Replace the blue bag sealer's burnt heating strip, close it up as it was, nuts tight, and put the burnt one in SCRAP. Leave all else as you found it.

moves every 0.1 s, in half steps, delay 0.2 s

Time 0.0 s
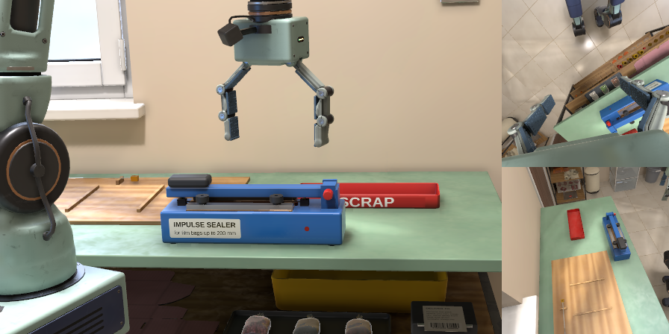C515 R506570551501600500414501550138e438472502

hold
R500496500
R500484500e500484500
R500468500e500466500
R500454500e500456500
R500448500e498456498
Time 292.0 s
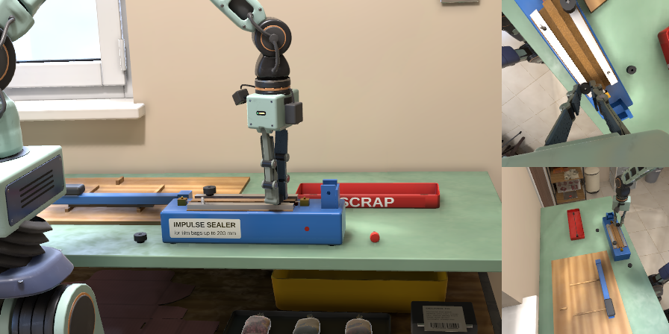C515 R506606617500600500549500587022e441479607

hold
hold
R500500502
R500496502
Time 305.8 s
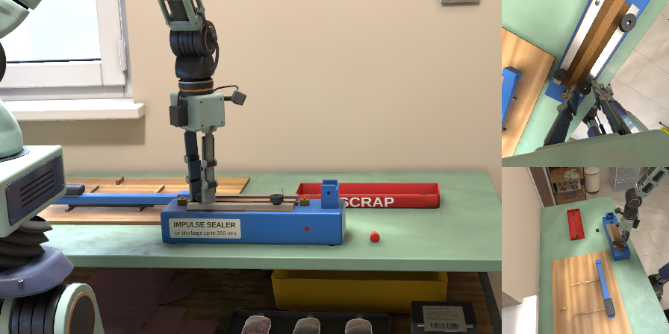C515 R472607623500600500559500419029e448466577

hold
hold
hold
R500498500500548500492
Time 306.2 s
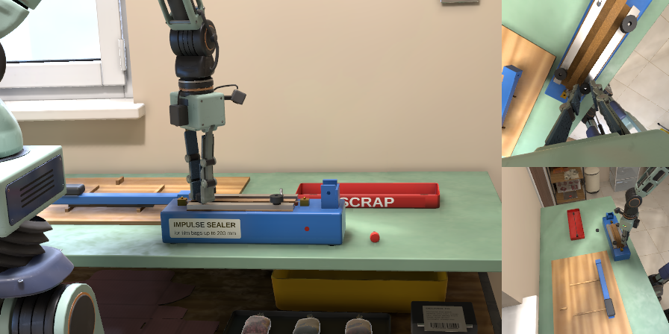C515 R472606623500600500560500420022e448466577

R500498500500594500500
R500498500500612500500
R500498500500610500500e469492533
R500498500498612500500
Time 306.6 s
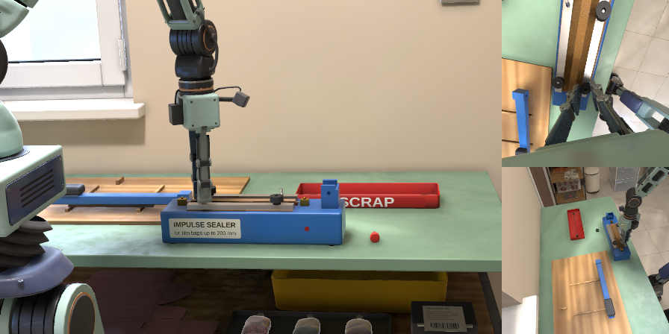C515 R472606623500600500510500401022e444465581

R500498500498612500500
R500498500498612500500
R500498500498612500500
R500498500498612502500
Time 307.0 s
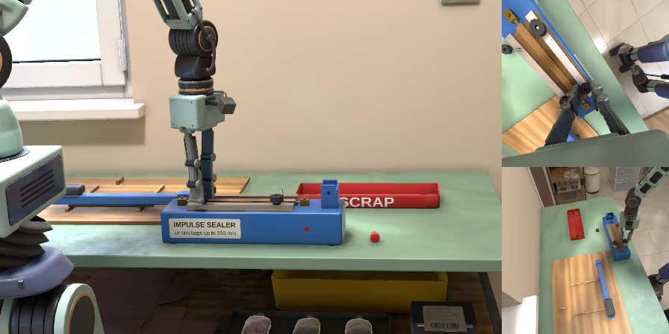C515 R472606623500600500433501426022e438464587

R500500500498612502500
R500500500498610502500
R500500500498610502500
R500500500498612502500
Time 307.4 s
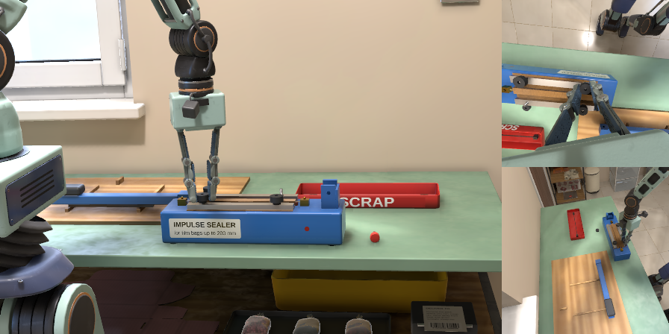C515 R472606623500600501400500501022e433464593

R500500500498612500500
R500500500498612500500
R500500500498612502500
R500500500498610500500
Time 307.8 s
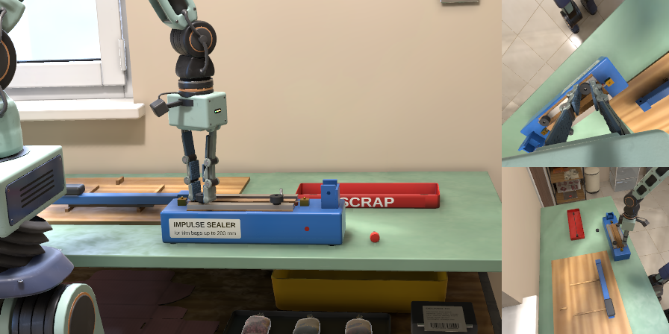C515 R472606623500600500434500575022e428464599

R500500500498612500500
R500500500498612500500
R500500500498614500500
R500500500498610500500e465518538
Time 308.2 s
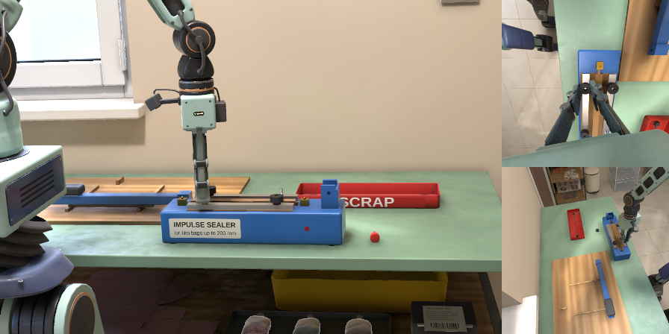C515 R472606623500600500511500599022e422466605

R500500500498612500500
R500500500498612500500
R502500500498612502500
R502500500498610502500
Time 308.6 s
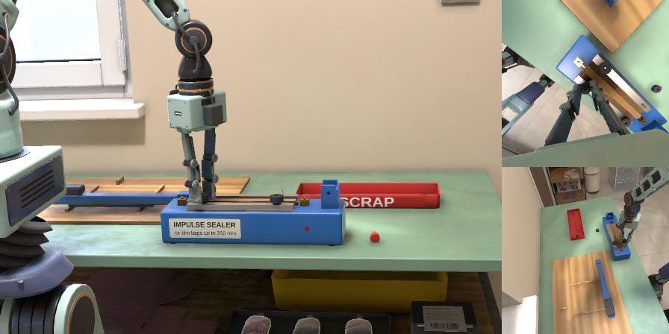C515 R472606623500600501581499558022e415470612

R502500500498604500500
R502500500498570500500
R502500500498526500510
R502500500498464500508
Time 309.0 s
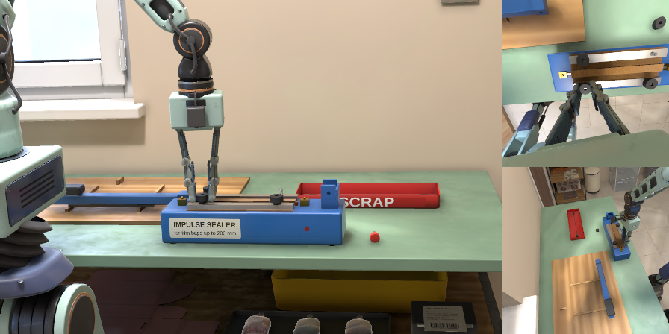C515 R472606623500600501600500491022e410474618

R500500500500414500500
R500500500500392500500
R500500498500388500500
R500500500500388500500
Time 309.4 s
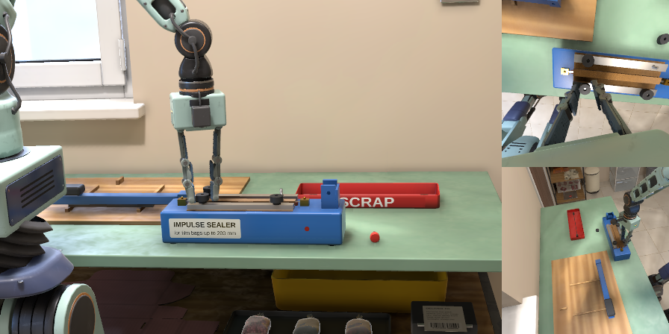C515 R472606623500600500592500539030e414471614

R500500500500388500500
R498498500502390502500
R498498500502388502500
R500500500500388500500
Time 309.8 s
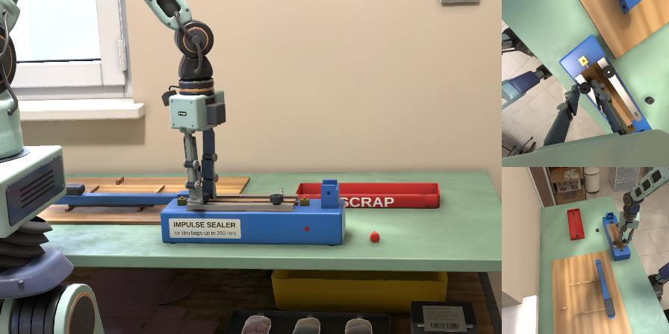C515 R472606624500600500533500594030e420467607

R500500500500388500500
R500500500502388500500
R502500500502390500500
R500500500502388500500
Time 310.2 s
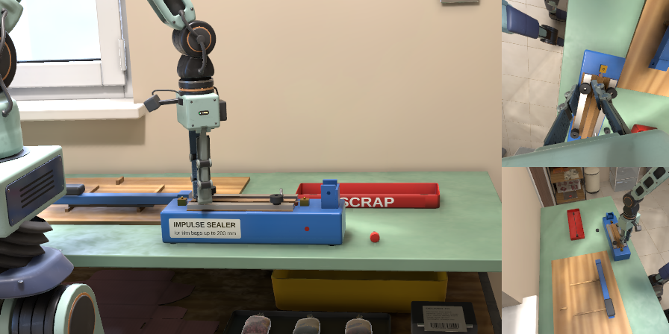C515 R472606624500600500452500588030e426465601

R500498500500388500500
R500498498500390500500
R500500500500388500500
R500500500502388500500e522498478
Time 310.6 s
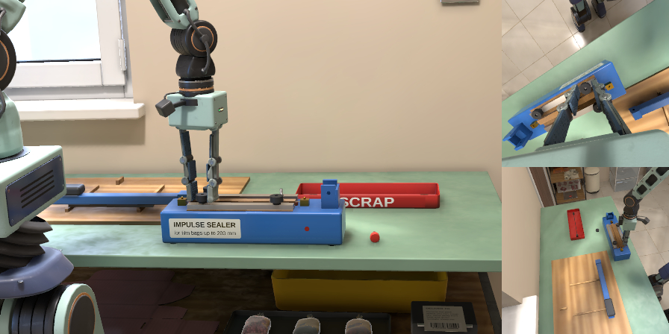C515 R472606623500600500403500523030e432464595

R500500500502390502500
R498500500500388502500
R500500500500390500500
R500500500502388500500
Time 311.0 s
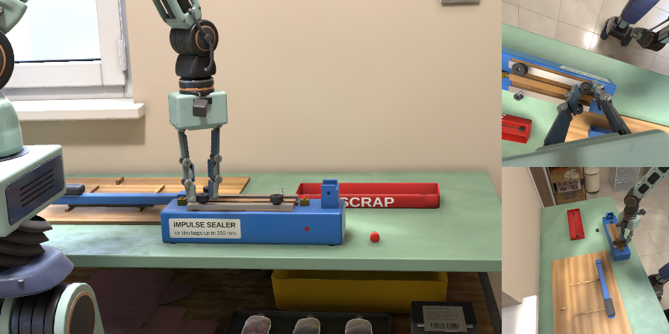C515 R472606623500600500418500443030e437464589

R500500500502388500500
R500500500502390500500
R500500500502390500500
R500500500500390500500
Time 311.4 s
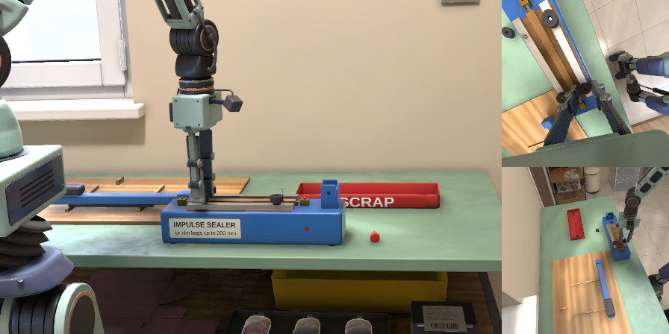C515 R472606624500600500487500401030e442464583

R500500500500396500500
R500500500502430500500
R500500498502466500486
R500500500500488500500
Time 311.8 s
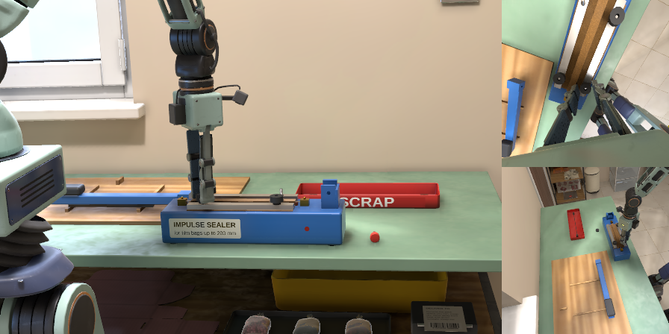C515 R472606623500600500555500416030e447466578

R500502502500494500500
R500502500
hold
hold
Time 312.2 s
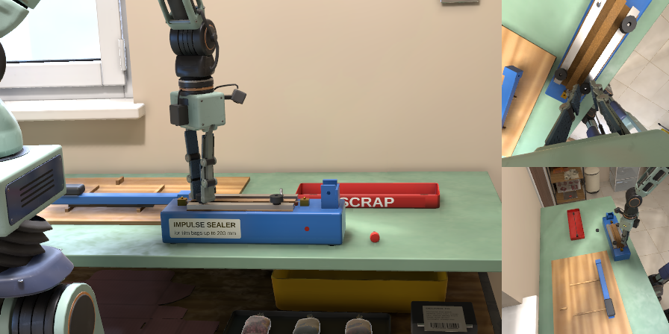C515 R472606624500600500561500420022e448466577

R500502500500500500491
hold
hold
R500502500500548502500
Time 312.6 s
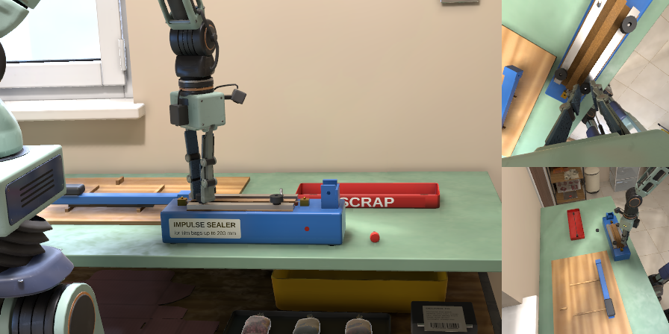C515 R472606624500600500561500420022e448466577

R500502500498594502500
R500502500498612500500
R498502500498612500500
R498502500498614500500
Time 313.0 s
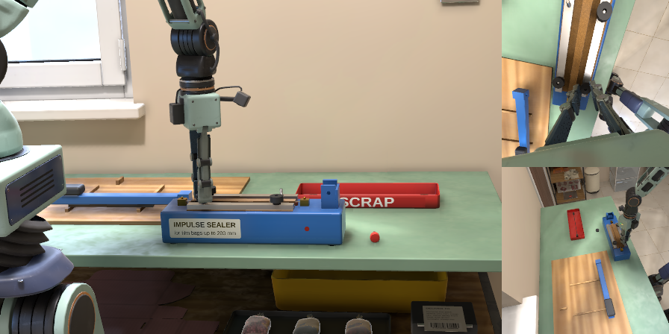C515 R472606623500600500511500401022e445465581

R498502500498612500500
R498502500496612500500
R498502500496612500500
R500502502498614500500
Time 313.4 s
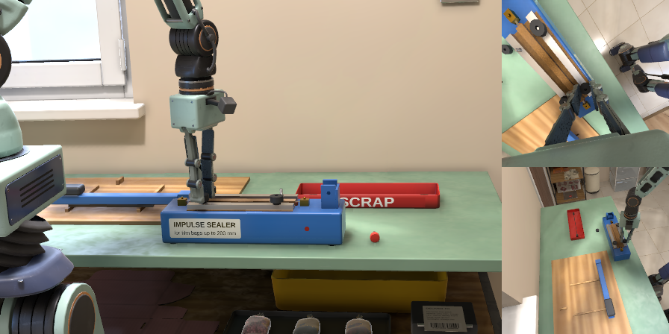C515 R472606623500600501433501426022e439464587

R500502502498612502500
R500502502498610502500
R500502502498612500500e469504535
R500502502498612500500
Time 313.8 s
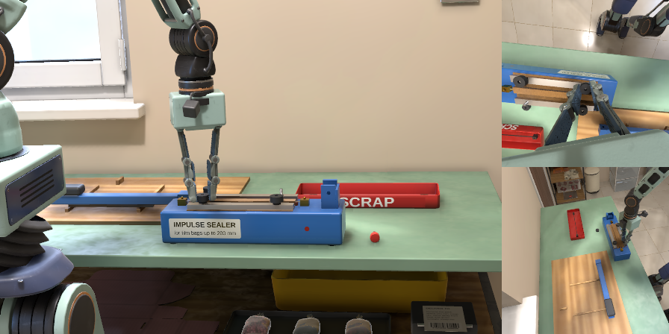C515 R472606623500600500400500501022e433463593

R500502502498612500500
R500502502498612500500
R500502502498612500500
R502502502498610500500
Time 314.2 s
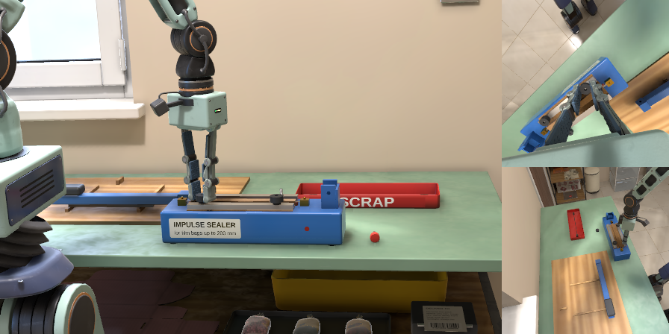C515 R472606623500600500434500575022e427465599

R502502500498612500500
R502502500498612500500
R502502500498610500500
R502502500498612500500
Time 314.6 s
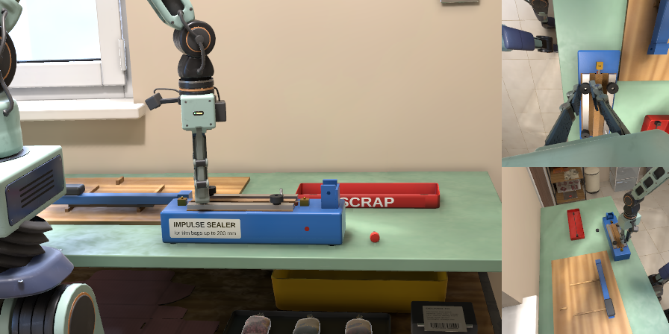C515 R472606623499600500511500599022e422466605

R502502500498614500500
R502502500496614500500e464524542
R502502500496612500500
R502502500496612500500
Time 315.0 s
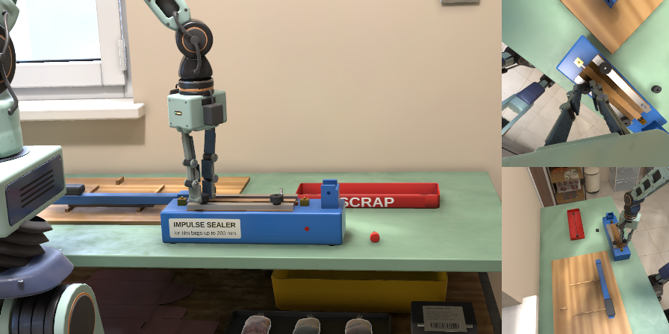C515 R472606624500600501581500558022e416470612

R502502500498606500500
R502502500498572500500
R502502500498528500510
R502502500500464500508
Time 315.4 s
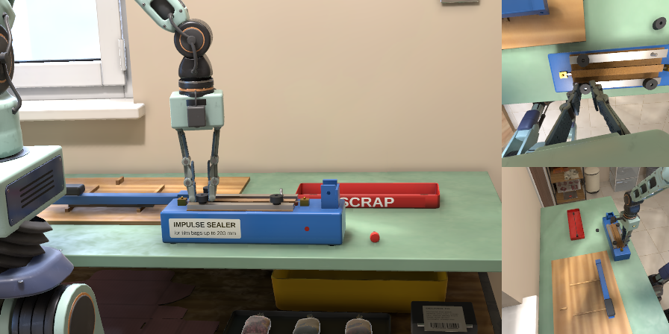C515 R472606624500600500600500491022e410474618

R500502498500414500500
R500502498500392500500
R498500500500388500500
R500498500500388500500
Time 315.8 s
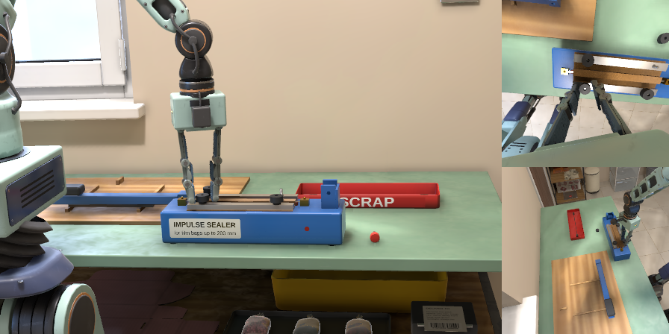C515 R472607623500600500592500539030e414471614

R500498500502388500500
R500500500502388500500
R500500500500388500500
R500500500500388500500
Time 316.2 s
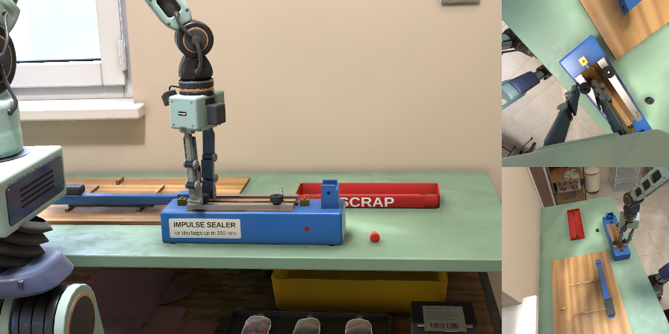C515 R472606623500600500533500594030e420467607

R500500500500390500500
R500500500502388502500
R500500500502388502500
R500500500500388500500
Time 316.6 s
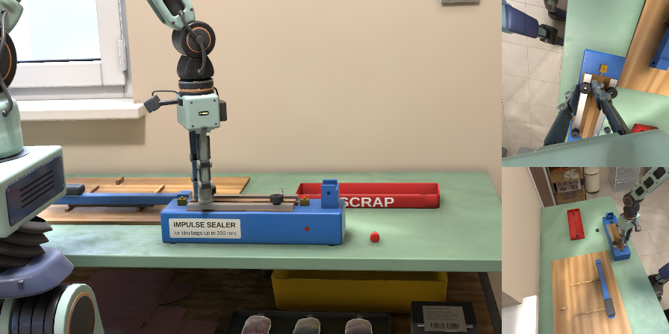C515 R472607624500600500452500588030e426465601

R498498500500390500500
R500498500502388500500e520496476
R502500500502390500500
R498502500500388500500
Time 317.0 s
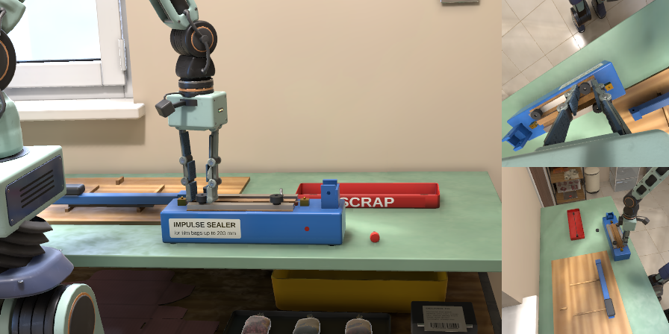C515 R472606623500600500403500523030e431464595

R500500500500388500500
R500500498502390500500
R500500500502390500500
R500500500500388500500
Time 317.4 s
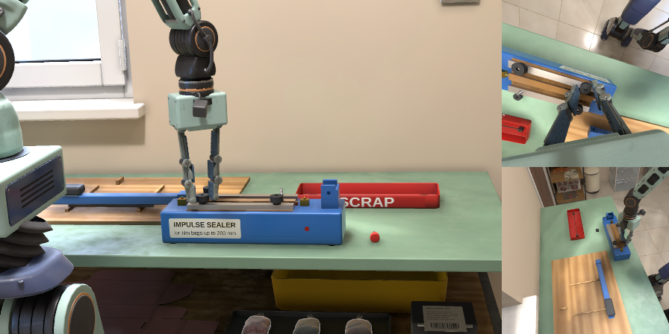C515 R472606623500600500417500444030e436464590

R500500500500388500500
R500500500500390502500
R500500500502390502500
R500500500502388500500
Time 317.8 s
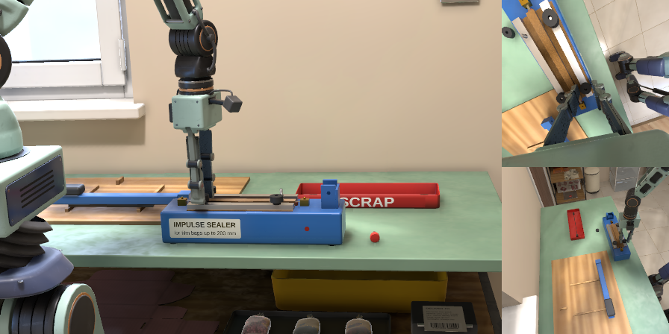C515 R472606623500600499487499401030e442465583

R500498498502396500500
R500500500500430500500
R500500500500466500486
R498502500500486500500
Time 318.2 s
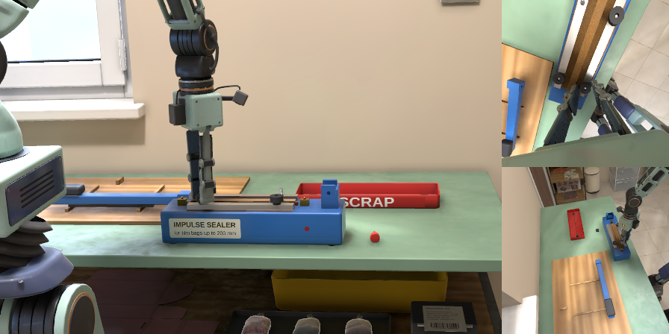C515 R472606623500600500555500416030e447466578

hold
R500502500
R500502500500500500500
hold
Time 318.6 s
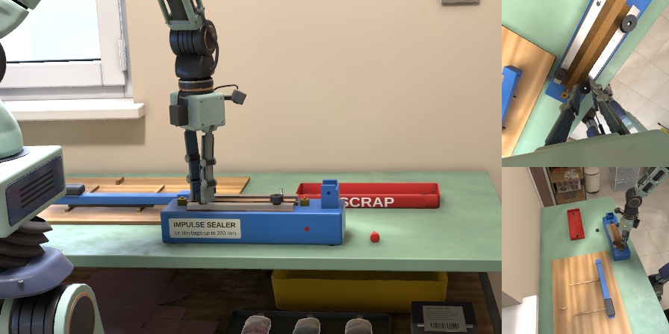C515 R472606623500600500560500420022e447466577

R500502500500500500492
hold
hold
R500502500500548500500
R500502500500594500500
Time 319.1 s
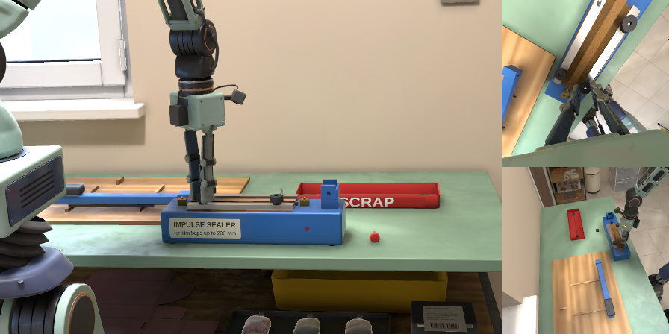C515 R472606623500600500560500420022e447466577

R500502500500612500500
R500502500498612500500
R500502500498614500500
R500502500498610500500
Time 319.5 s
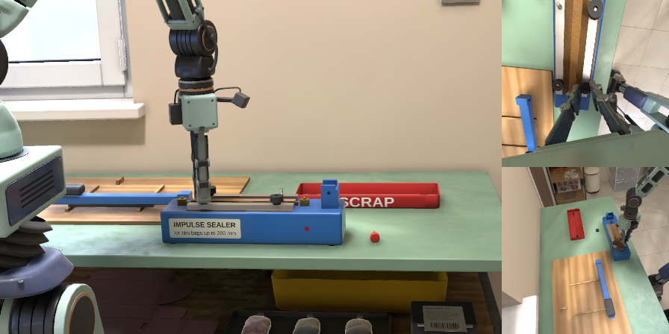C515 R472606623500600500499500400022e443465583

R500502500498612500500
R500502500498612502500
R500502500498614502500
R500502500498612500500e471502537
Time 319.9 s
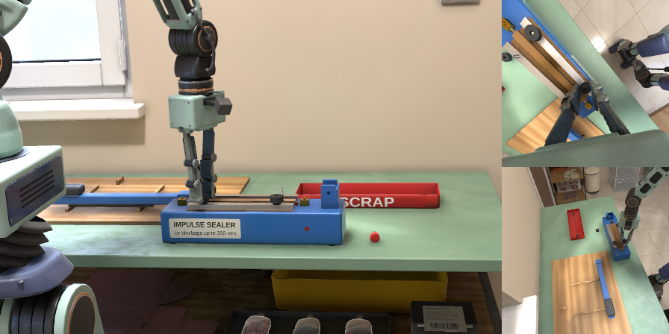C515 R472606623500600501425501434022e437464588

R500502500498614500500
R500502500498610502500
R500502500498610502500
R500502500498610502500
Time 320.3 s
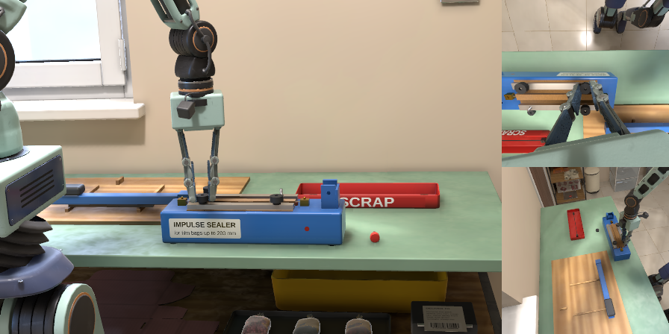C515 R472606623500600501401500512022e432464595

R500502500498612502500
R500502500498614500500
R500502500498612500500
R500502500498612500500
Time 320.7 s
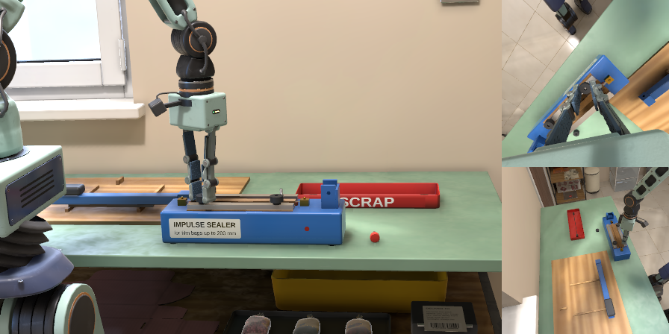C515 R472606623500600501441500581022e426465601

R500502500498612500500
R500502500498614500500
R500502500498612500500e468520539
R500502500498612502500
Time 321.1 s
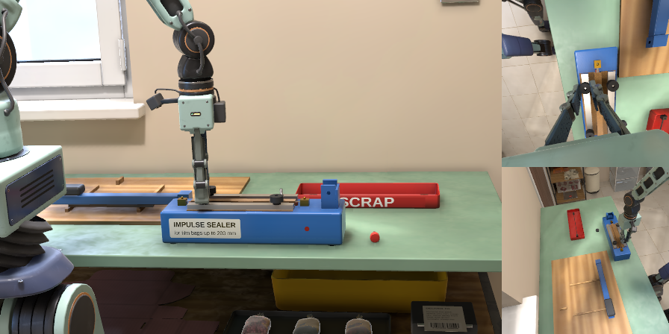C515 R472606623500600501521499598022e420467607

R500502500498612502500
R500502500496612500500
R500502500496610500500
R502502500498606500500
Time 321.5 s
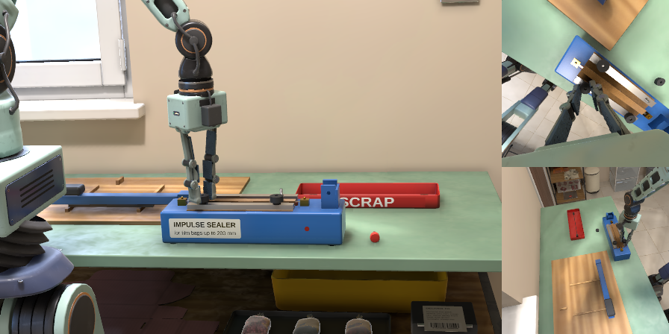C515 R472606623500600501587499550022e414471614

R502502500500572500500
R502502500500526500510
R502502500500464500508
R500502500500414500500
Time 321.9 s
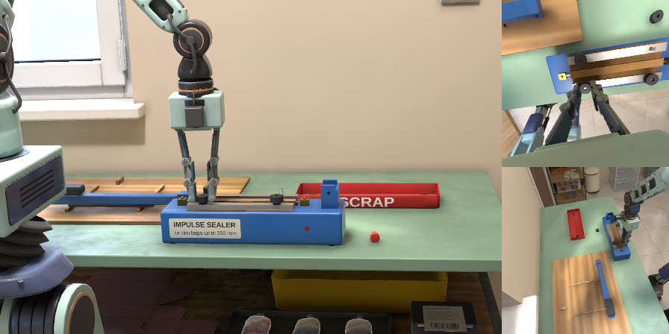C515 R472606623500600500599500489022e410474619

R500500500500392500500
R500500500500390500500
R500500500500388500500
R500500500500388500500
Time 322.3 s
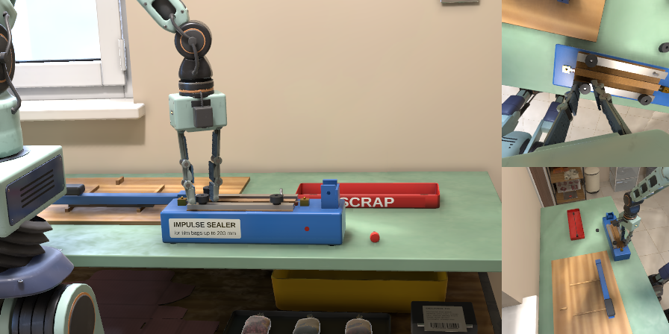C515 R472607623500600500587500548030e415470613

R498498500502388502500
R500498500502388502500
R500500500502388500500
R500500500500390500500
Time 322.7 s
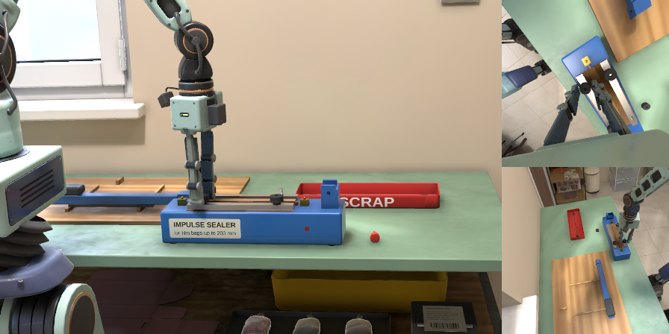C515 R472607623500600500523500597030e422467606

R500500500500388500500
R500500500502386500500e522494476
R500500500502388500500
R500500500500390500500
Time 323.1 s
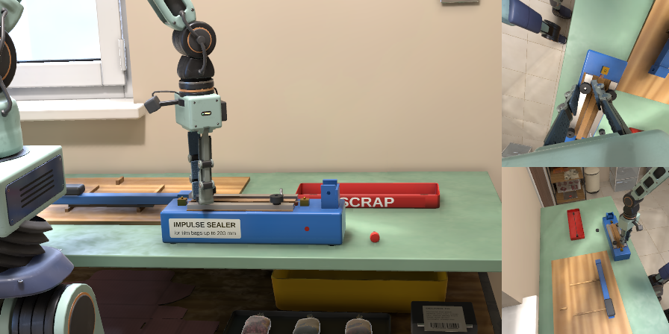C515 R472607623500600500443500582030e427465600

R500500500500390500500
R500500500502386500500
R500498500502388500500
R500498498500390500500
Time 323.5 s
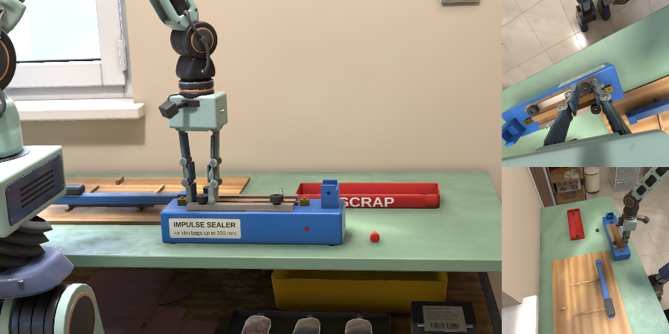C515 R472607624500600500401500512030e433464594

R500500500500390500500
R500500500500388500500
R500500500500388500500
R500500500502390502500
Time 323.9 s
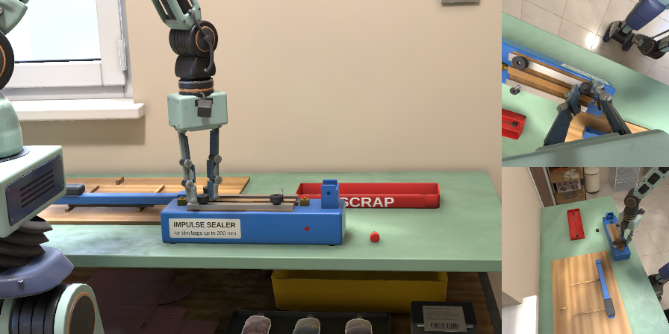C515 R472607624500600500424500435030e438464588

R500500500502392502500
R500500500502390500500
R500500500502388500500
R500500500500394500500
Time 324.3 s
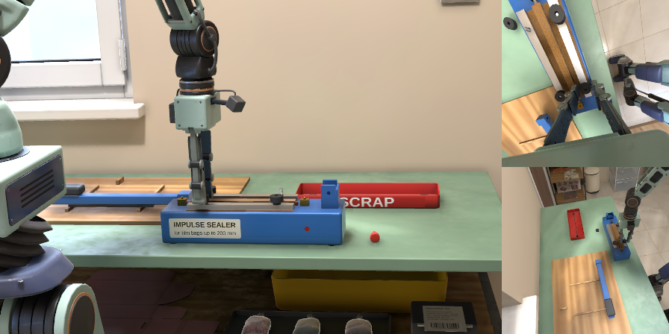C515 R472607623500600500496500400030e444465582

R500500500500430500500
R500500500500466500482
R500502500500488500500
R500502500502494500500
